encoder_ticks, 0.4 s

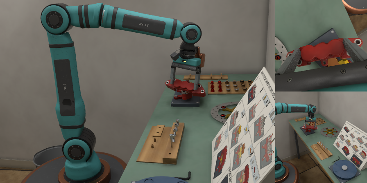R joints -5 -4 110 0 83 -57, 569 44 108, -15 -2 -99, -87 47 13, 102. Camera 550 -1178 505, -15 94 -32, 99 12 -9
1991,2000,3299,2046,2992,1399,102

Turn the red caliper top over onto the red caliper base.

1933,2065,3220,2030,3152,1766,92
